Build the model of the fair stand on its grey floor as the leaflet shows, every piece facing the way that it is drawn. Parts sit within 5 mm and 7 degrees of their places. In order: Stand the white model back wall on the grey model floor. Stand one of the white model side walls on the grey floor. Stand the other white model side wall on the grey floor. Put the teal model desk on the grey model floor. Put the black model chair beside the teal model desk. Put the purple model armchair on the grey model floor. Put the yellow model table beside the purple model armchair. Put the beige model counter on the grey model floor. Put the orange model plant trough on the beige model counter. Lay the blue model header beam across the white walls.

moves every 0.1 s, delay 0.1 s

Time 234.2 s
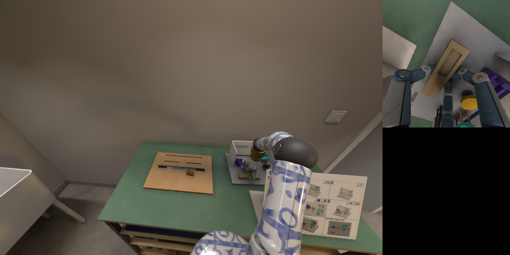C535 R594677374501600499503501600027t500468647i511512642m489512642e574566313

Rt500498500i502500500m498500500
Rt500498500i503500500m497500500
Rt500498500i503500501m497500501
Rt500495500i509503502m491503502
Rt500491499i520507503m479507503
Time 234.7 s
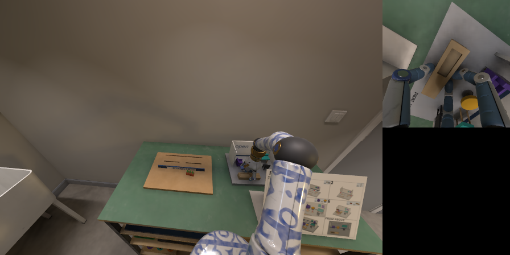C535 R594677374501600499503501600033t500464647i513514642m487514642e574566313

Rt500494499i524509503m476509503
R500500500t500499500i521506502m479506502
Rt500503500i507501501m493501501
Ri500499501m500499501
Ri497498501m503498501
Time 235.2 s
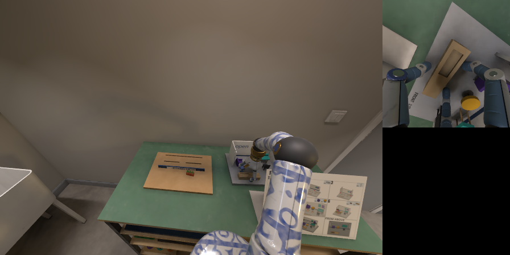C535 R594677374501600499503501600069t500459646i537521646m463521646e574566313

hold
hold
R500495500t500496500i502502500m498502500
R500488500t500495501i504503500m496503500
R497479500
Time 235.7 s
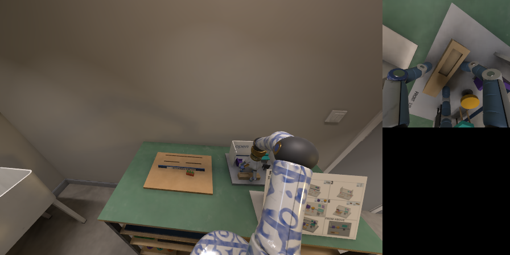C535 R594674374501600499503501600068t500458646i536521647m464521647e573565312

R492473500501498500500t500498500
R477473498502495500500
R462477498502492500500
R451483498503489499500
R444487499504487498500
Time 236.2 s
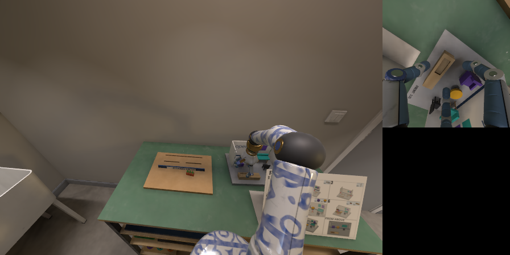C535 R579662373502600503491497600073t500456646i538522647m462522647e565554305

R441490499504487498500
R440492501503486499500
R441494503503486499500
R442495505503486498500
R440496506503485498500
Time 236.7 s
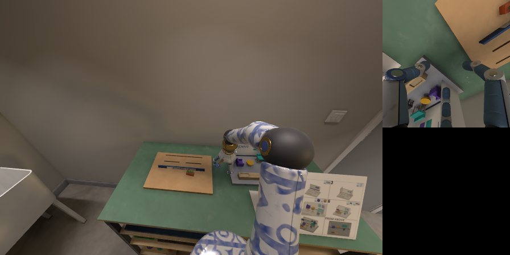C535 R546658374504599511465491593073t500456646i538522647m462522647e551549302

R441497508503485498500
R442499509503485497500
R442501509503485497500e481507511
R445503510503485498500
R449507510502486498500
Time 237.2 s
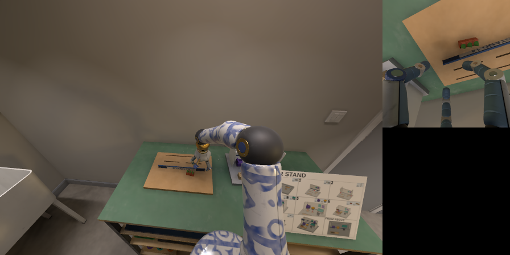C535 R514658380506598518439489579073t500456646i538522647m462522647e539552307

R461514507502490498500
R475519504502494499500
R489518502501497500500
R498513501
R500507500
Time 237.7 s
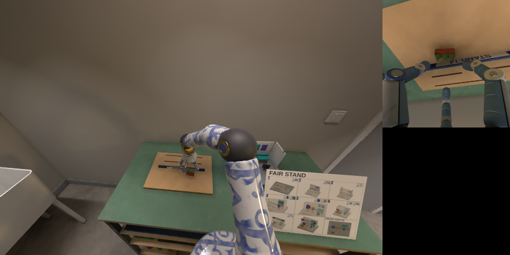C535 R502666382506598520431490571073t500456646i538522647m462522647e532558313

hold
hold
R501499500
hold
hold
R501502500500499500500
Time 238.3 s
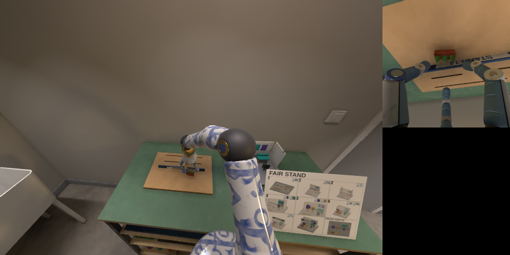C535 R502667382506598520431489571073t500456646i538522647m462522647e532558313

R501506499500498500500
R501512499500498499500
R502516499500498499500
R502518499500498500500
R501517499
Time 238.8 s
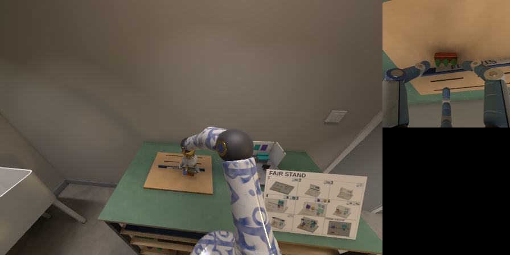C535 R502673382506598520428490569073t500456646i538522647m462522647e531561316

R500512500
R499507500
R500503500
hold
hold
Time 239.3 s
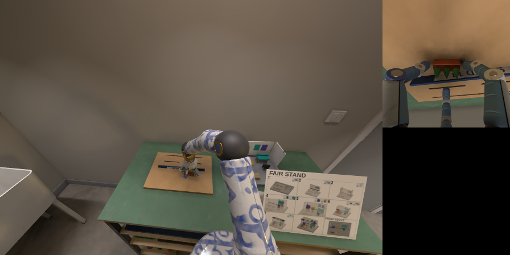C535 R502677382506598520428490569073t500456646i538522647m462522647e530563317

hold
Rt500506500i496497500
hold
Rt500506500i496497500
Rt500504500i496498500
Rt500503500i496498500
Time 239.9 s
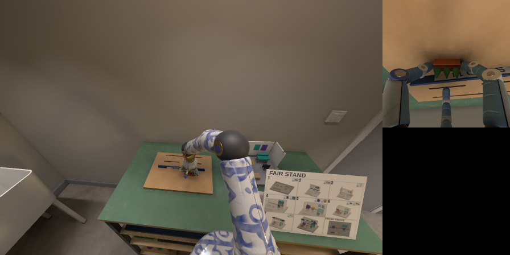C535 R502677382506598521428490569065t500462647i534520647m462522647e530563317

Ri496498500
Rt500503500i495497500
Rt500505500i495496499
Rt500506500i495495499
Rt500506499i496494499
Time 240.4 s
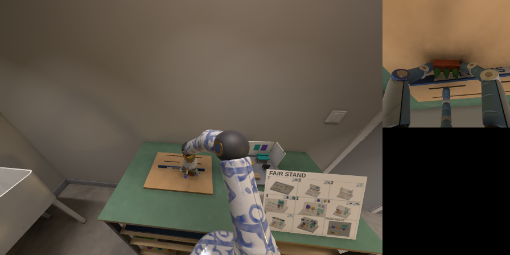C535 R502677382506598521428490569063t500464647i532520647m462522647e530563317

Rt500506498i497493499
Rt500505498
R500499500
R500494500
R501488499500501500500
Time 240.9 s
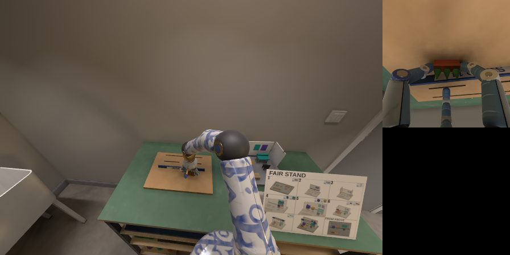C535 R502676382506598521428490569063t500464647i533519647m462522647e531562317

R507482498500507501500
R515479497499514503500
R523481496499522506500
R530485494499529507500
R534489493498533507500
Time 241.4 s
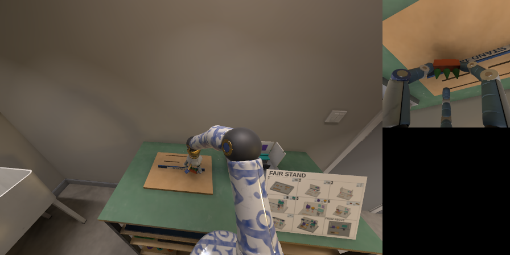C535 R512667380504598518455485588063t500464647i533519647m462522647e536555310

R534492493497534507500
R535493493498535507500
R536494493498535506500
R535494493497534506500
R535494494497535506500
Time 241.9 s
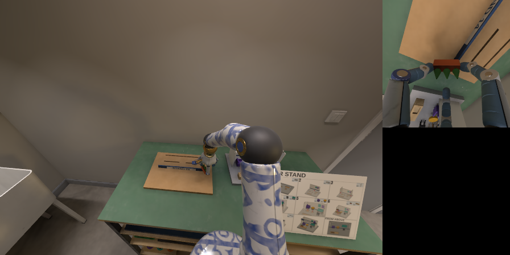C535 R531663375501599512522488597063t500464647i533519647m462522647e543551305

R535495494497535505500
R535495494496534504500
R536494494496535504500
R536494494497535504500
R536495494496535503500
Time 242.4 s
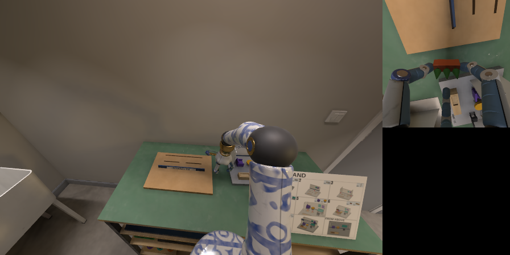C535 R551660372498600507579497562063t500464647i533519647m462522647e548550303

R536495495496534503500
R536495495496534503500
R536495495495535502500
R536496496495535502500
R536497496495534502500
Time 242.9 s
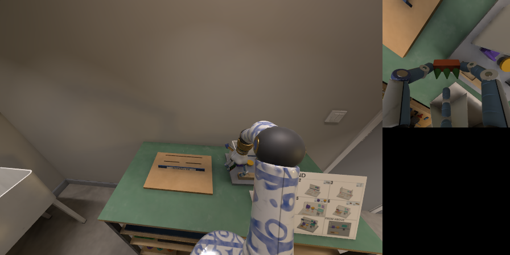C535 R569657369495600502600505505063t500464647i533519647m462522647e551550304

R535499496495532501500e512507507
R532502497496530500500
R525507498496524500500
R517511499497517500500
R509513499499509500500
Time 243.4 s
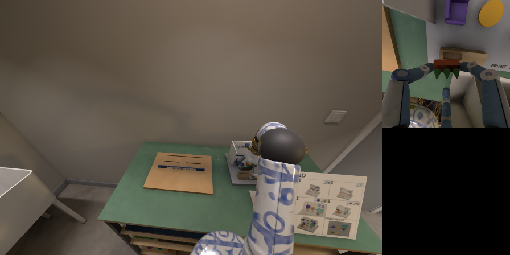C535 R586660368492600496586505450063t500464647i533519647m462522647e557556309

R503512499
R500507500
R499502500
hold
hold
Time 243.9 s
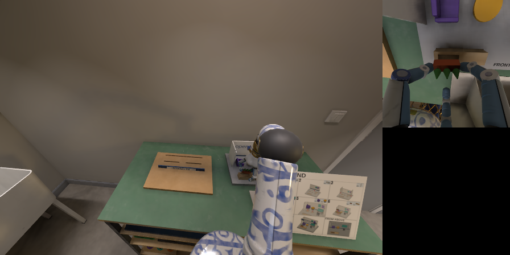C535 R587663367492600497585505447063t500464647i533519647m462522647e558557311

R500502501
R500505501501499499500
R500508500501499498500
R500510499
R500511500
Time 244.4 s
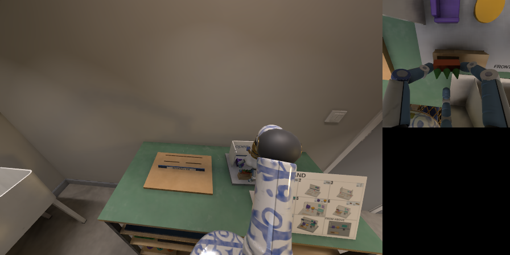C535 R587667368494600498586504448063t500464647i533519647m462522647e558558312

R500509500
R500505500501500500500
R501503500
R502502500500500499500
R502502500500500498500
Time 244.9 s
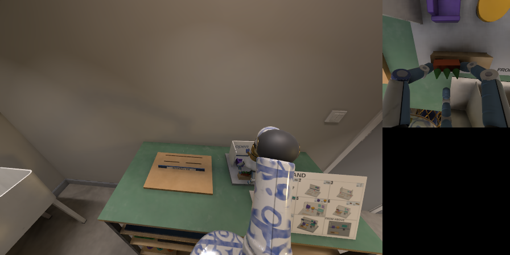C535 R587670368494600498586504448063t500464647i533519647m462522647e558559313

R500502500500500496500
R499502500500500494500
R498502499500501495500
R498501498500501497500
R499500498499500498500
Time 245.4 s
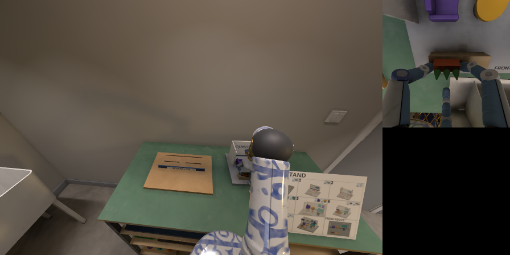C535 R587671367502600498585497448063t500464647i533519647m462522647e554558313

R500501499498500499500
R500500502492500500500
R500499504486500501500
R499500503489500501500
hold
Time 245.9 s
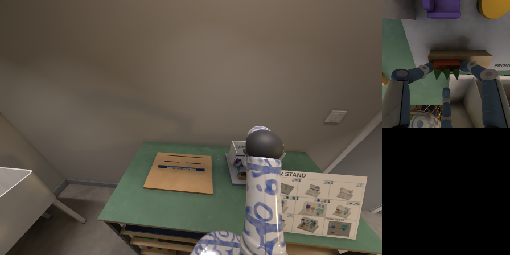C535 R587671368502599484585490449063t500464647i533519647m462522647e553564318

R500500499
hold
hold
hold
Rt500493500i504503500
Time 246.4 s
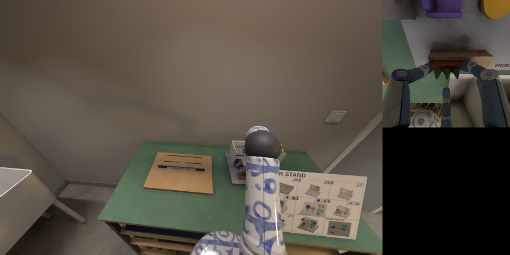C535 R587670368502599483585490449063t500464647i533519647m462522647e553564319

Ri505503500
Rt500493500i505503500
Rt500495500
Rt500498500i501500500
Ri499500499
Rt500501500
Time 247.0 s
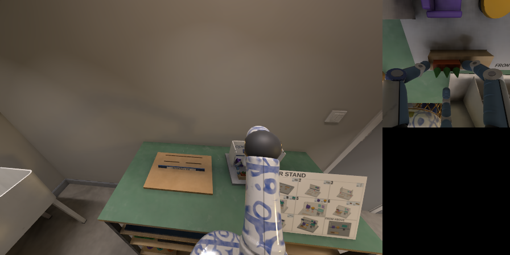C535 R587671368502599483585490449071t500456647i537521647m462522647e553564319

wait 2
R500494500i501501500
R500486500
R499474500500498500500
R496465500500496500500i501500500
R488466500501489501500
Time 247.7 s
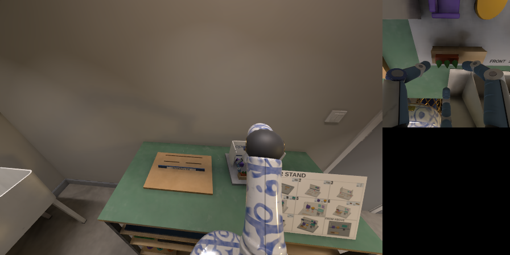C535 R586660368503599484587490451072t500456647i538522646m462522647e552560315

R479473499501481503500
R470483500501473504500
R464492501501468504500
R461499502501466505500
R459503503501464505500
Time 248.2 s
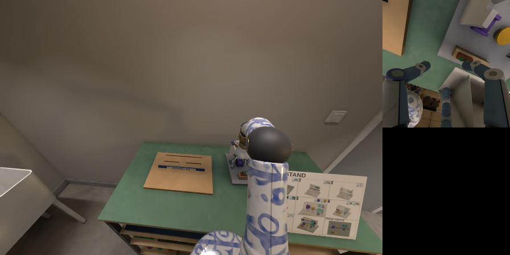C535 R569652368503599488600497502072t500456647i538522646m462522647e547553307

R459505504501465504500
R457507505501465504500
R457508506501465505500
R458508507501465505500
R457508508501464504500
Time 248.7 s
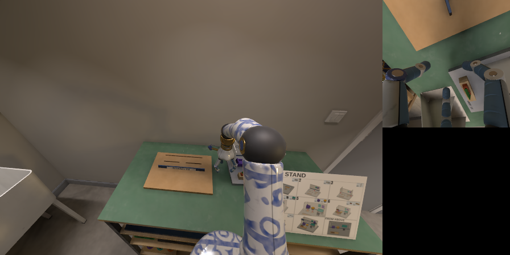C535 R545656371503600492576503565072t500456647i538522646m462522647e543553307

R457508509501464503500
R458507509502465503500
R458507510502465504500
R459507511501465503500
R459506511501465502500
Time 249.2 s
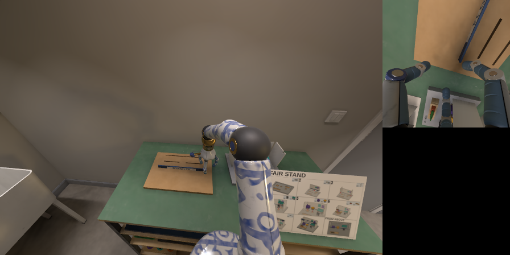C535 R522660377503600495517504598072t500456647i538522646m462522647e538557312

R459505511501465503500
R460505512501464503500
R461506512502465502500
R460506512502465502500
R462506512502466502500
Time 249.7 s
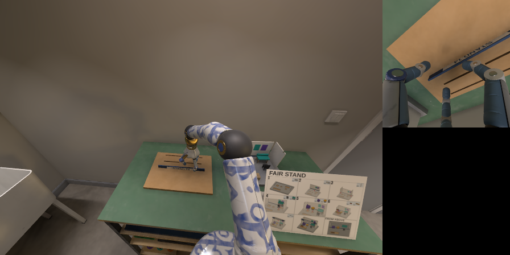C535 R502663383502600498457503590072t500456647i538522646m462522647e533564318

R464509511501468501500
R471514509501474501500
R479517506502481501500
R489516503501490501500
R496513501e501509505
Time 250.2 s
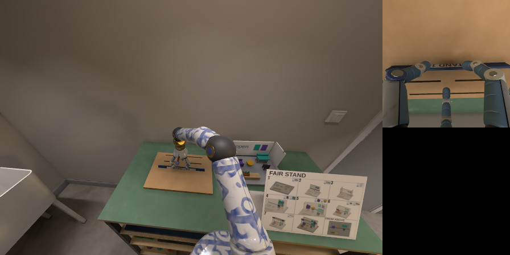C535 R486670387501600500419501559072t500456647i538522646m462522647e526575325

R500508500501500500500e503504503
Re501500501
hold
hold
Rt500503500i498499500m502498500
Rt500508500i493496500m507495500
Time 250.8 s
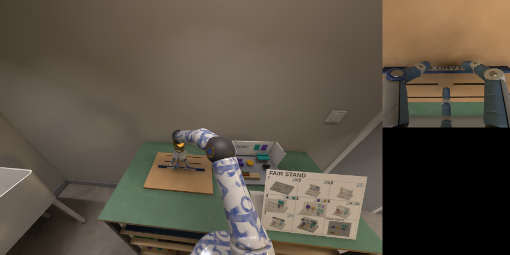C535 R485673388501600500418501558072t500456647i538522646m462522647e526577327

Rt500512500i490494500m510494500
Rt500512500i490494500m511494500
Rt500512500i490494500m511494500
Rt500503499i496498499m504498499
Rt500511496i486492495m514492494
